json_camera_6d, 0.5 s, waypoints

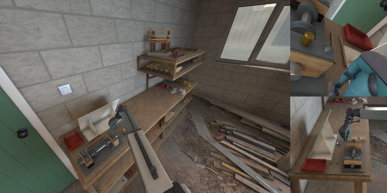R -303 314 1012, -1 85 53, -94 17 -29, 0, tips 15 34 122, 16 64 123, 7 32 76, -8 29 69, -17 31 60. Base. Camera 1685, 0 -85 -53
{"arm": {"position": [-0.303, 0.314, 1.012], "rotation": [0.337, 0.497, -0.800, -0.942, 0.172, -0.289], "gripper": 0.000, "thumb": [0.015, 0.034, 0.122], "index": [0.016, 0.064, 0.123], "middle": [0.007, 0.032, 0.076], "ring": [-0.008, 0.029, 0.069], "little": [-0.017, 0.031, 0.060]}, "base": [0.000, 0.000, 0.000]}

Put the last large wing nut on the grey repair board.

{"arm": {"position": [-0.297, 0.349, 1.053], "rotation": [0.325, 0.501, -0.802, -0.946, 0.168, -0.279], "gripper": 0.000, "thumb": [0.017, 0.044, 0.118], "index": [0.017, 0.054, 0.120], "middle": [0.007, 0.032, 0.071], "ring": [-0.008, 0.029, 0.064], "little": [-0.016, 0.031, 0.059]}, "base": [0.000, 0.000, 0.000]}
